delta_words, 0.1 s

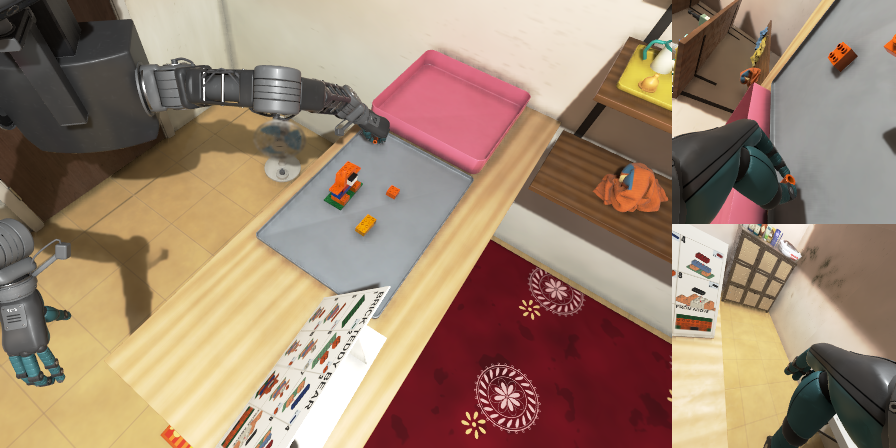R -470 770 220, 0 100 0, 21 0 -98, 96, tips 15 -12 123, 21 106 124, 4 106 125, -13 107 122. L 184 958 974, 10 92 39, -97 0 24, 3, tips 16 -34 125, 16 -60 126, 6 -44 67, -10 -41 60. Base. Camera 1781, 5 83 55, 100 -5 0

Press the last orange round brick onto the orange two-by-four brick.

R right 0 L left 10 down 14 near 19 cw 6 close 3t501493498i501507498m500500500r500500499 B500500500
